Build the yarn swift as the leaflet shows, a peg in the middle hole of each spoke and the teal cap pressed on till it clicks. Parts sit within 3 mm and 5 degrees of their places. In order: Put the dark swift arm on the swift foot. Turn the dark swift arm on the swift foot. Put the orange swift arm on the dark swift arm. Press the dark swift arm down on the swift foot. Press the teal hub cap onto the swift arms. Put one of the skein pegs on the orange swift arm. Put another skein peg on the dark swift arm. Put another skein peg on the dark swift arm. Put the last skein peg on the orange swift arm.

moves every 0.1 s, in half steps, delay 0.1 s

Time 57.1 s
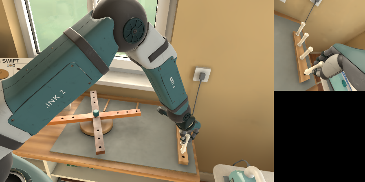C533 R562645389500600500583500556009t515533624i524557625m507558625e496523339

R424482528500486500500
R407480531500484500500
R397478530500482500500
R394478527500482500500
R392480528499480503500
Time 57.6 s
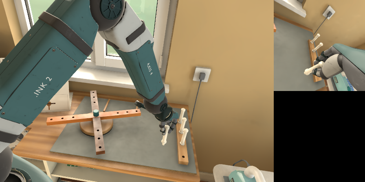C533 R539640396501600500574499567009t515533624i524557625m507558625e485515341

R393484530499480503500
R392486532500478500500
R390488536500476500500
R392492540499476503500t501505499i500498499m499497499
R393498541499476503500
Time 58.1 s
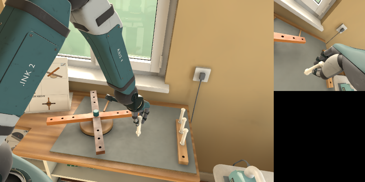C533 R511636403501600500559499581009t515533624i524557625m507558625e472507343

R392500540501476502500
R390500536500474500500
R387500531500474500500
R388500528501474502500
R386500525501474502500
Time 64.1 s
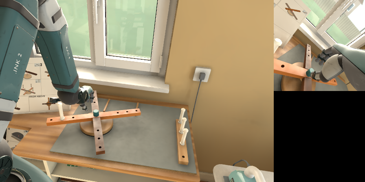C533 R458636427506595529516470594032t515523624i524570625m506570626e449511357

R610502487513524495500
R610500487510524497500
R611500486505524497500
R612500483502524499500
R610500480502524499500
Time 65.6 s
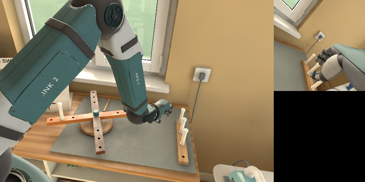C533 R543636410530590531564457564032t515523624i524570625m506570626e486521348

R595508470488516511500
R574510482483510519500
R550512495480506525500
R531514506478502526500
R521514509478500526500
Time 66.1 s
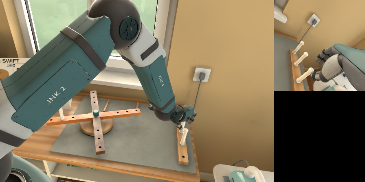C533 R564639404520596517576474560032t515523624i524570625m506570626e493524344

R517510509481500524500
R513510507486500519500
R507506505491500512500
R504504503495500507500
R501502502497500504500
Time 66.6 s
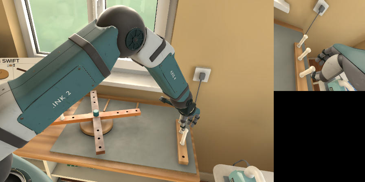C533 R567642406501600501579498562032t515523624i524570625m506570626e496529345

hold
hold
R500506500
R500514500
R500526500
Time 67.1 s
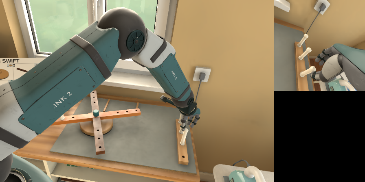C533 R567643406500600500579500562032t515523624i524570625m506570626e496530346

R500536500t500505500i500495500m500495500
R500542500t500505499i499498499m500498499
R500540500t500504500i500496500m500496500
R500530500t500503500i500499500m500498500
R500518500t499500500
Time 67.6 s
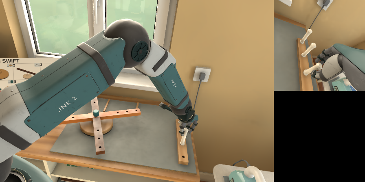C533 R567652406500600500579500562025t515527624i524567625m506567625e499536348

R500508500t500503499i500499499m500498499
Rt500499500i500499500m501500500
hold
Rt500503501i500497501m500496501
Ri500496500m500495500
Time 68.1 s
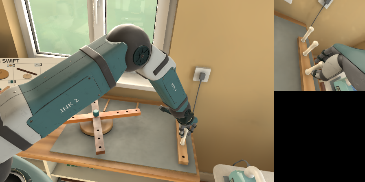C533 R567655406500600500579500562022t515528624i524566625m507565625e500538348

Rt500505500i500495500m500494500
Rt500505500i500494500m500494500
Rt500505500m500495500
Rt499500500i500495500m500499500
Rt500502499i500499499m500498499
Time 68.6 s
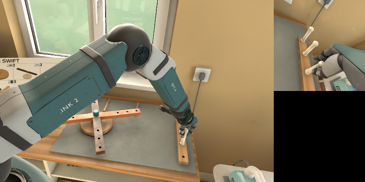C533 R567655406500600500579500562010t515533625i524559626m507558626e500538348

Rt500507498i499498499m500496498
Rt501507498
R500492500m500497499
R500482500
R499470498t500505499
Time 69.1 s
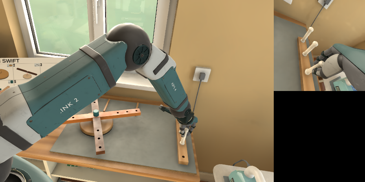C533 R567654406500600500579500562009t516534625i524559625m507558626e499537348

R500460500
R502464499
R500476500
R500490500
hold
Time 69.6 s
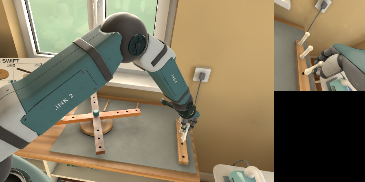C533 R567646406500600500579500562009t516534625i524558625m507558626e497532346

hold
hold
R494496506500498500500
R484494513500496500500
R468490525500492500500
R452486538500490500500
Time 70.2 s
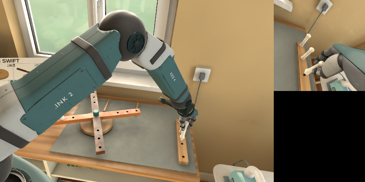C533 R565645408500600500577500563009t516534625i524558625m507558626e496531347

R436480549500486500500t500506498
R421476555500484500500
R414474559500482500500
R410478561500482500500
R409482562500482500500
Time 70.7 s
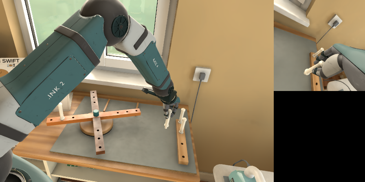C533 R546639422501600500567500574009t516534624i524559626m507558626e487525351

R407484563500480500500
R405488564500480500500
R405492564500480500500
R404496562501482502500
R404498562501482502500
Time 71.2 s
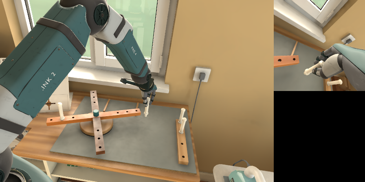C533 R522636438501600500553499585009t516534624i524559626m507558626e476522357

R403498561500480500500
R401500557500480500500
R400500555500480500500
R402500554500480500500
R400500555500482500500
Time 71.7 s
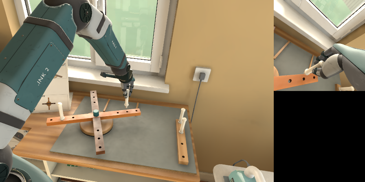C533 R496636453501600500536500593009t516534624i524559626m507558626e466523364

R399500554501482502500
R399500554501482502500
R401500553500482500500
R402500550502482499500
R404498546503484501500
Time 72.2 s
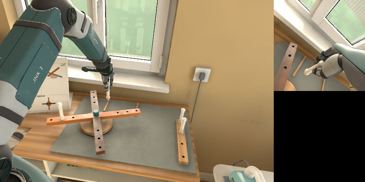C533 R471636467501600500520500598009t516534624i524559626m507558626e455528370

R417498539501486502500t500505499m499496498
R431498532500488500500
R452500520500492500500
R470500512501496502500
R484500504
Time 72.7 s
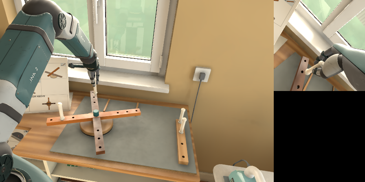C533 R453636475501600500510500600009t516534625i524559625m506558625e447532374

hold
hold
hold
R500504500
R499508498501502502500
R501514497
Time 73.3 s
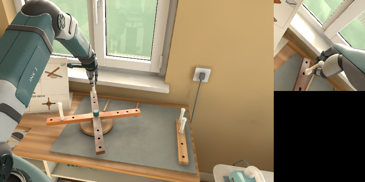C533 R452637476500600501510499600009t516534625i524559626m506558625e446533375

R501518497501502502500
R500518500501502502500
R500514500
hold
hold
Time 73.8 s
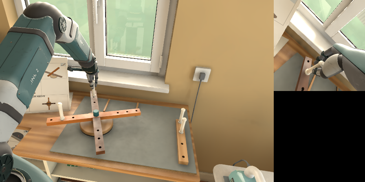C533 R451641475499600501511499599009t516534625i524559626m506558625e446535376

hold
R500502500
R500506500
R500512500
R500514500
R500512500
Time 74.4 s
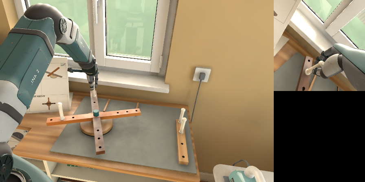C533 R451642475499600501511499599009t516534625i524559625m506558625e446536376

R500506500t499504499m500498499
Rt500501500i500499500m500499500
Rt500499500i500501500m500501500
Rt500497500i500504500m500503500
Rt500495500i500506500m500505500
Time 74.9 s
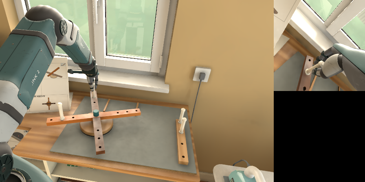C533 R451644475499600501511499599011t515533625i524559626m506558626e446537377

Rt500489500i500511500m500513500
Rt500492500m500510500
hold
hold
hold
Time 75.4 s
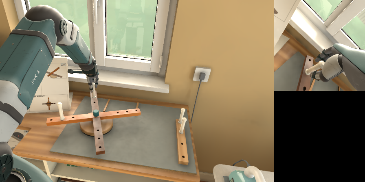C533 R451644475499600501511499599032t515523625i524571626m506570626e446537377

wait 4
R506494499
R517488497500502500500
R532478496502506499500
R547472490504508500500
R563474477512510498500
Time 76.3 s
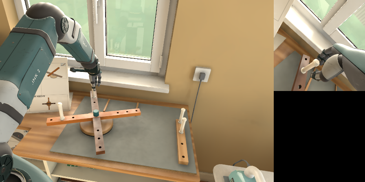C533 R456640475499600503514498599032t515523625i524571626m506570626e448535376

R577482466523512496500
R581492457528514493500
R581496453530514492500
R585498451530514492500
R588498449529516491500
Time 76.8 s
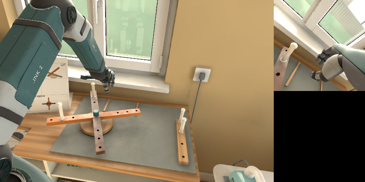C533 R477637466505597525525474593033t515523625i524571626m506570626e455527370

R593502448523518492500
R595502449518518492500
R596500451512518493500
R596500451507518496500
R596502451503518498500
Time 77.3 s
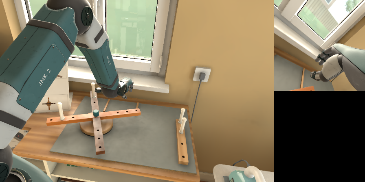C533 R501636453517590540537457582033t515523625i524571626m506570626e466526365

R596502451502518499500
R595500449499518498500
R594500448499518498500
R595500449500518500500
R597500448500518500500
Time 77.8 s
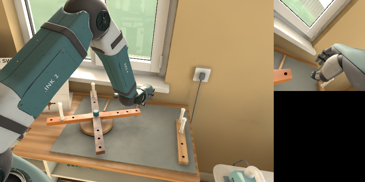C533 R526636440524589537550455574033t515523625i524571626m506570626e477526360

R598500450499518498500
R596500451501518497500
R596500451500518500500
R597500453498518501500
R591504461492516507500
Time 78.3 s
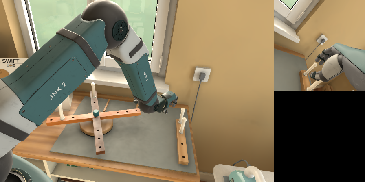C533 R552636427530590533561455565033t515523625i524571626m506570626e487528354

R579508470484512516500
R558512486478508522500
R537514500477504524500
R523514508477500524500
R517512511479500523500
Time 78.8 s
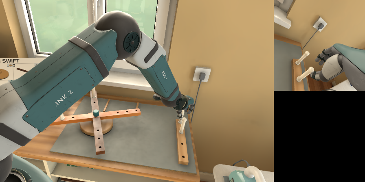C533 R567640423514598513573481566033t515523625i524571626m506570626e494533351

R515510510481500520500
R511508508484500516500
R506506506488500511500
R504504503495500507500
R501502502497500504500
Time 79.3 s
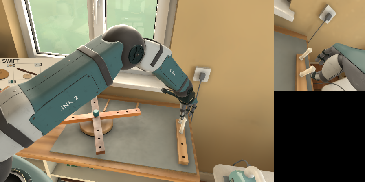C533 R569642425501600500574499568033t515523625i524571626m506570626e497539353

hold
R500500500
hold
R500500500
R500506500
R500514500
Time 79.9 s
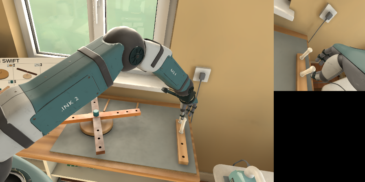C533 R569643425500600500574500567033t515523625i524571626m506570626e497540353

R500526500
R500536500502500499500t500505500i500495500m500495500
R500542500t500506499i500497499m500497499
R500540500t500504500i500496500m500496500
R500530500t500504499m500498499
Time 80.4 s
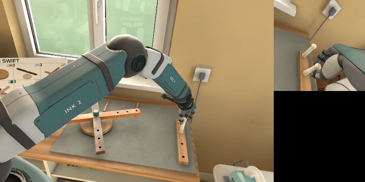C533 R569651425500600500574500567025t515527624i524567625m506567625e498545355

R500518500t500499500i500501500m501500500
R500508500t500499500i500499500m501500500
Rt500499500
R500500500
Rt500505500i500495500m499495500
Ri500495500
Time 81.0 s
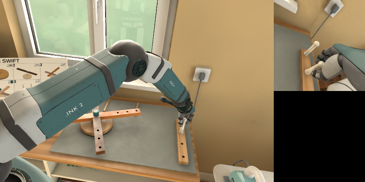C533 R569655425500600500574500567023t515528624i524566625m507566625e499548355

Ri500494500m500495500
Rt500504500i500494500m500495500
Rt500504500i500494500m500495500
Rt500504500i500494500m500495500
Rt500502499i499498499m500499499
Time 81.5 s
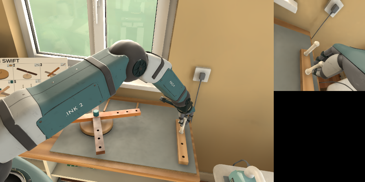C533 R569655425500600500574500567010t515533625i524557626m506558626e499548355

Rt500505498i499498498m500499498
R500496500i499499499m500499499
R500488500
R500476500
R500464500
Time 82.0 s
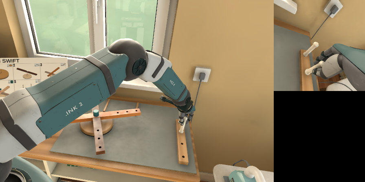C533 R569653425500600500574500567009t515534624i524558626m507559625e499547355

R500462500
R500470500
R500482500
hold
hold
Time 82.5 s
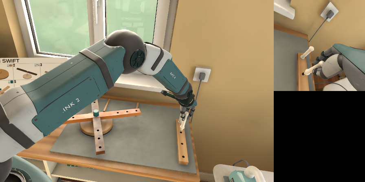C533 R569646425500600500574500567009t515534624i524558626m507559625e497542354

hold
R491498500500498500500
R480498502
R463496503500496500500
R446494502500494500500
R428492501499490498500
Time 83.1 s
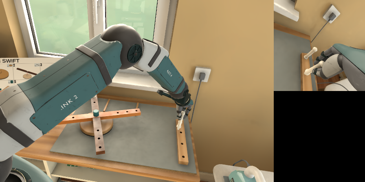C533 R564645425500600500572499569009t515534624i524558626m507559625e496539354

R411492501501488497500
R401492498502488499500
R397492496500488500500
R395490492500486500500
R396490489500486500500
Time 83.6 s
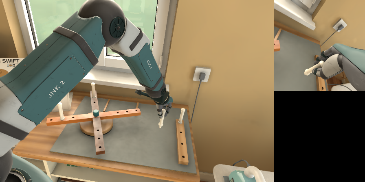C533 R539643424502600501564497577009t515534624i524558626m507559625e486527354

R395490485500486500500
R396490482498486501500
R399490478498486501500
R399490474500486500500
R400490469500486500500
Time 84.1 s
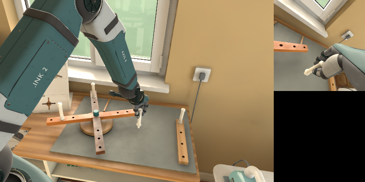C533 R512640419503600502553497585009t515534624i524558626m507559625e474515352

R401490466500486500500
R402490460500486500500t501503500i499497499m500497499
R405490457500486500500
R408490455500486500500
R415490454500486500500
